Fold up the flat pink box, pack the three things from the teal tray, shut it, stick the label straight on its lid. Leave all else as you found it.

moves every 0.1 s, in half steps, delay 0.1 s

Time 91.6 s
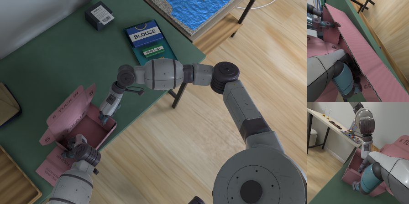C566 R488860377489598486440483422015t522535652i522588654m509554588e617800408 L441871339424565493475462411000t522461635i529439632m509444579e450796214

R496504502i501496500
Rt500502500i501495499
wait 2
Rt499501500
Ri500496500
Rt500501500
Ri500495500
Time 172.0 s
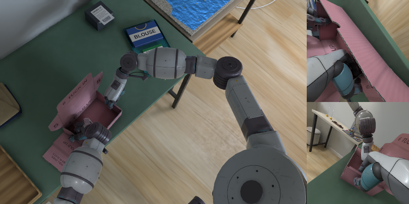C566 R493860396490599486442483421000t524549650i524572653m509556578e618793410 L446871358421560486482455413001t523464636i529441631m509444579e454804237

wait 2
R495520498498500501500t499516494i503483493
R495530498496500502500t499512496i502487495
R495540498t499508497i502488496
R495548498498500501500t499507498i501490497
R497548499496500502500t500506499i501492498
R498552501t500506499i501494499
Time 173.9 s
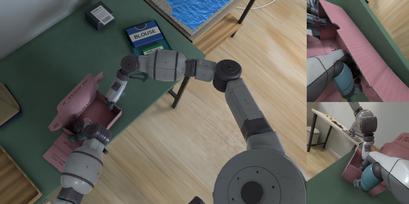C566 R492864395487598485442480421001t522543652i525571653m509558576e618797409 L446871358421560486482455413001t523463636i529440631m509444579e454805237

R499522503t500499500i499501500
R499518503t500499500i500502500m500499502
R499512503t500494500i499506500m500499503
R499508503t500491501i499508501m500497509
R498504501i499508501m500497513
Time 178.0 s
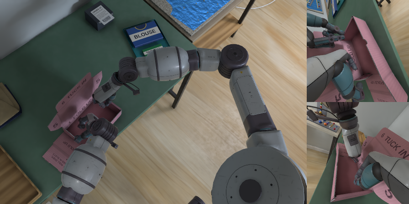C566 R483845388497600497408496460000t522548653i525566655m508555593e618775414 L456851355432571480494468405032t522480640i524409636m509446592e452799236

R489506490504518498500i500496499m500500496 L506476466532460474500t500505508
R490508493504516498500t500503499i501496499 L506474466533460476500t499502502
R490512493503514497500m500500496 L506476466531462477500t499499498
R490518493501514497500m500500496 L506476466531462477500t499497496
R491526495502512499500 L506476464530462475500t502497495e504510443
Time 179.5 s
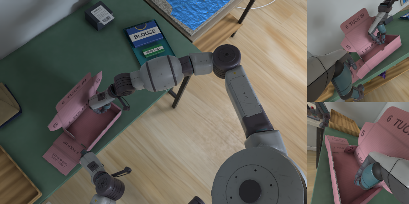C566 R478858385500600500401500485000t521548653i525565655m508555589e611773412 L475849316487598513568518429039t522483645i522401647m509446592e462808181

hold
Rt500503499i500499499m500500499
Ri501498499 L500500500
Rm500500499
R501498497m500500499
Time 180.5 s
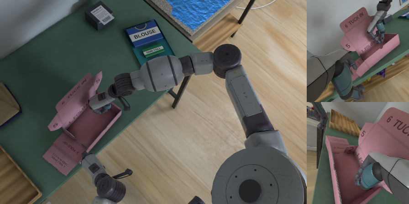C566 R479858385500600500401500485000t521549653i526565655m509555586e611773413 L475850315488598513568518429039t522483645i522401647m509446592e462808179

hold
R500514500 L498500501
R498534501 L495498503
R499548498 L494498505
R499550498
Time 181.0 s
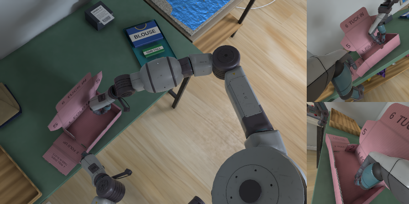C566 R478862385500600500401500485000t521549653i526565655m509555586e611775412 L475850315487598513568518429039t522483645i522401647m509446592e462808179

R500548500
R500546500e491518495
R504540500
R504542500t502514495i502487495 L498504501
Rt503525490i504476490m500500498
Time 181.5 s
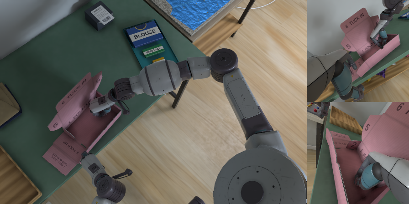C566 R478868384499600500401499485000t521548653i526564655m509555586e609779411 L475849315487598513568518429039t522483645i522401647m509446592e462808179

Rt504530487i505472486m500500496
hold
Ri506473487m500500496
Rm500501497
L493502508
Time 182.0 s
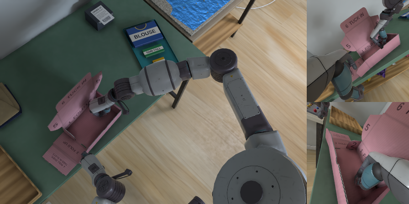C566 R478869384499600500401499485000t520549652i525562654m509555581e609779411 L475849315487598513568518429039t522483645i522401647m509446592e462808179

Rm500501499 L491502509
Ri506473487
Rm500500499
hold
Rt505529488
L494518505
L490552507
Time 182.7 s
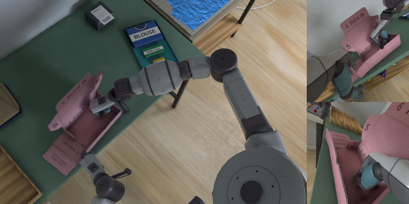C566 R478869384499600499401499485000t520549652i525562654m509556579e609779411 L474849316487598513568518429039t522483645i522401647m509446592e462808180

L481574511
L461570520
L446548536t501497495i501502495e499512518
L448524555t502494490i502505490e492514541
L462508575t502491489i503507490e489524562
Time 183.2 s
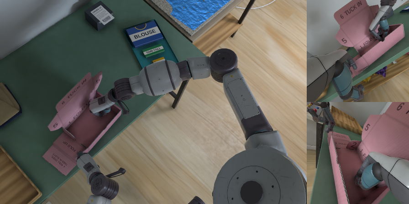C566 R478869384499600500401499485000t520550652i525562654m509556579e609779411 L467864320487598513568518429038t522482644i522403645m509446592e464813181

L482504585t501491493i502508494e492532579
L504504584t500490497i501509498e497536583
L526506576i501510500e502538581
L542508567i501505500e508536574
L547506558t500496500i500505500e511532566
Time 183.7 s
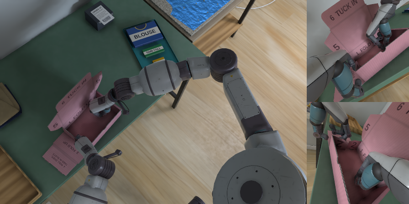C566 R478869384499600500401499485000t520550652i525562654m509556579e609779411 L466865340488598512568517429016t524468633i526417635m509446592e462821201

L542506542t501500500i500500499e510526550
L523508522t500499500i500499500e505516526
L506506508t500498500
Lt500496500m500501500
Lt500496500
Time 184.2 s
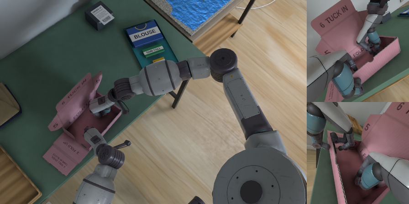C566 R478869384499600500401499485000t520550652i525562654m509556579e609779411 L474865349488598513568518429013t524465633i526419635m508445593e464826212

Lt500496500
Lt500502500i500501500
Lt501497498i501506498m500501498
L501508502t501491495i502511495m500501496
Lt502483492i503516492
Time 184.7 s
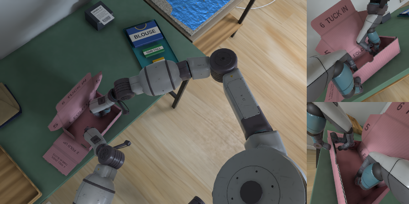C566 R478869384499600500401499485000t520550652i525562654m509556579e609779411 L474865349488598513568518429008t525462633i527422634m508444593e464826212

Li502511495m500500496
Lt502482493i501508498
Lm500500496
Lt502482492i501508498
L495508504t501489495i501506498m500500499
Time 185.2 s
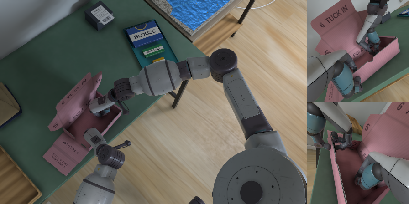C566 R478869384499600500401499485000t520550652i525562654m509556579e609779411 L474864348488599512568517429003t524459633i528431631m508442589e464826212

L491506509t500499499i500501499m500500502
L484496514t500501499i500500499
L479478516t500501499i500499499
L478454515t500497499i500501499
L483430510t500496499e481468511
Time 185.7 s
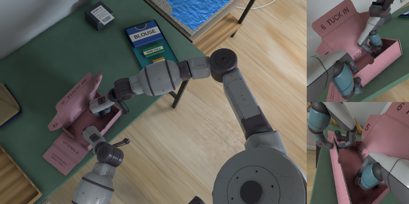C566 R478869384499600500401499485000t520550652i525562654m509556579e609779411 L472861350488598512568517429008t525464635i528430631m508442591e463826214

L477424497500510500500t500498498i500498500e474452488
L453438471500532500500t500501497i499493501e471432432
L437464445499552498500t500509501i498487503m500502501e473418385
L427480432499562498500t500509500i498486503m500502500e482408370
L426488435501562497500i498490503m500502500e488404384
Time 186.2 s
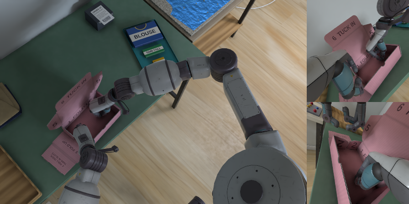C566 R478869384499600499401499485000t520550652i525562654m509556579e609779411 L462846343490598515546517413015t525468634i527421633m508443592e457811202

L432498443500556496500m500502500e495414412
L439504449500550496500m500502502e498434439
L443514454498544496500i500499500
L446532454498540496500i500499500
L450548459497534497500
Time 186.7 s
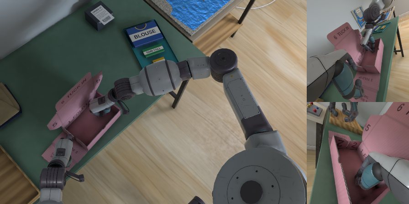C566 R478868384499600500401499485000t520550652i525562654m509556579e609779411 L447846328499599516500516401021t525471633i525414635m508445593e456792182

L460560466495528498500
L469564470496524500500
L470564474496522500500
L473566475494520501500
L476566480494516501500
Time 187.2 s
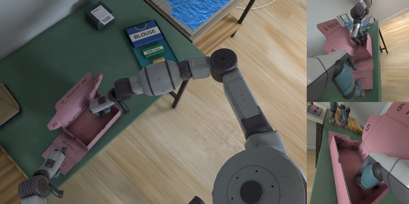C566 R478868384499600500401499485000t520550652i525562654m509556579e609779411 L438861319503599513476513404022t525471633i525413635m508445593e457795180

L483564486496512500500e501516513
L490558498
L497544503
L500524504
L497506503
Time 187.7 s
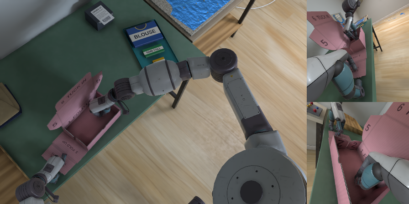C566 R478868384499600500401499485000t520550652i525562654m509556579e609779411 L436875316503599511469511406021t525471633i525413635m508445593e458800183

hold
hold
L502504523500502500500
L508502541t499500501
L506500532500502500500
Lt500497499
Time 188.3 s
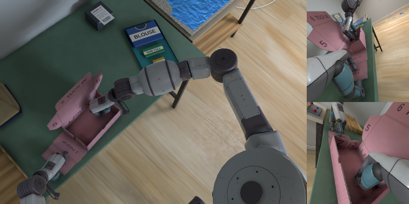C566 R478868384499600500401499485000t520550652i525562654m509556579e609779411 L437874319503599510468511406024t524473634i525413635m508445593e457802186

L503504512
L503502512t500495497
L501496511503500497500t501494497
L501492511509500496500t501492496
L502486510513498494500
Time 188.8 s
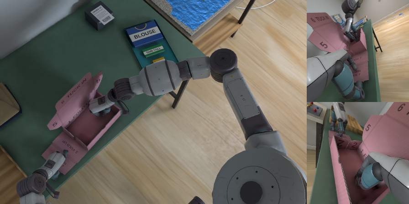C566 R478869384499600500401499485000t519550652i525562654m509556579e609779411 L437873320504599512467513406026t524476635i525413635m508445593e457802186

L502482510515498493500t501490495
L504478514517500494500
L508476516517500494500t501489495
L509476520518500492500
L505480515516498492500t501499500e507504486
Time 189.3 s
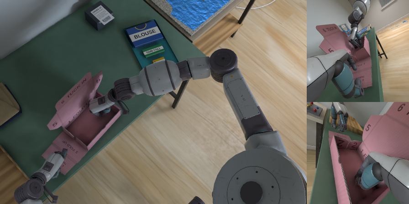C566 R478869384499600500401499485000t519550652i525562654m509556579e609779411 L439866322509596526468528409017t524466631i525413635m508445593e459803182

L503478512517498494500t500505503e507502486
L503478507515500495500
L490488493497500499500
L476500480480500505500t500502501
L475526479475500507500
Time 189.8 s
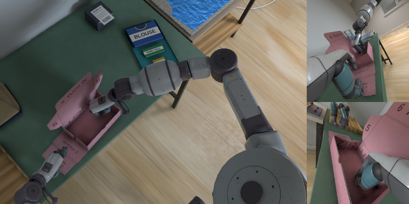C566 R478869384499600500401499485000t519550652i525562654m509556579e609779411 L439861322511594533469534411020t524470633i525413635m508445593e460803179

L479554483477500508500
L485566491483500506500
L494560501488500503500e495508518
L508536516
L516510530
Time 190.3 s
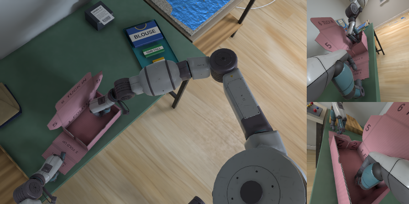C566 R478869384499600500401499485000t519550652i525562654m509556579e609779411 L436873318506598517468518407021t524471633i525413635m508445593e458802183

L515482528
L508462518
L509450520
L515450528
L524458537e488482521
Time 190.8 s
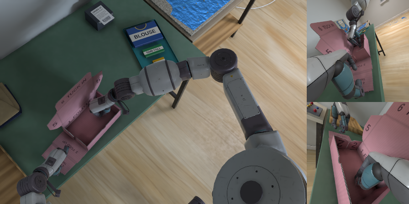C566 R478869384499600500401499485000t519550652i525562654m509556579e609779411 L440864324505598517468518407021t524471633i525413635m508445593e457800185

L527468545t500498500i500501500e488490527
L531484547497508499500t500495500i501505500e491506537
L530502541497518499500e492514545
L513508523495526503500i501505500
L496512502491530504500t500498500i500505501
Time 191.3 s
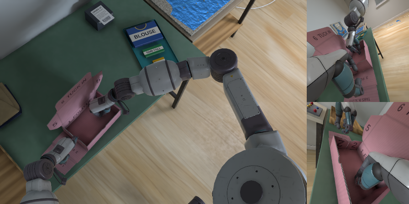C566 R478869384499600500401499485000t519550652i525562654m509556579e609779411 L449858334506599515460517410015t525467633i526417635m508445593e454800194

L489512490489530505500
L489512490489528505500t499498500i500505500
L491508495491518504500t500497500i501506500
Lt500497500i501506500
L497504503t500497500i501505500
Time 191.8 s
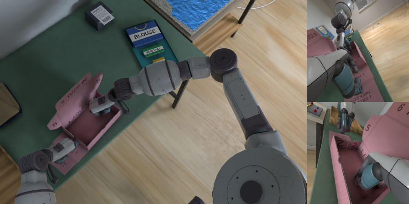C566 R478869384499600500401499485000t519550652i525562654m509556579e609779411 L447860332504600506440508420007t524463634i527425636m508445593e453800202

Lt500497500i501506500
Lt500496500i501506500
Lt500495500i500506500
Lt500495499
Lt500495499
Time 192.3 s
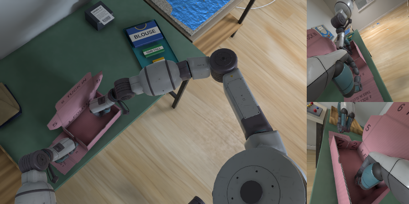C566 R478869384499600500401499485000t519550652i525562654m509556579e609779411 L447860332504600506440507420000t524457634i528434636m508445593e453800202

Lt500495500
Lt500496500
L497506503t500496500
L497508503t500499499i500501499
Lt501498498i501503497m500500496
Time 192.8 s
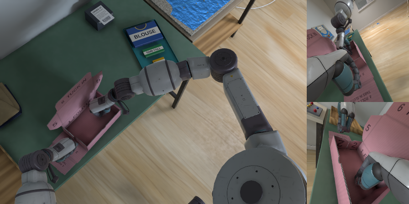C566 R478869384499600500401499485000t519550652i525562654m509556579e609779411 L447860332504600506440507420000t524452633i528435636m508445593e453800202

Lt500499499i500503498
Li500502499m500500496
Lm500500496
hold
hold
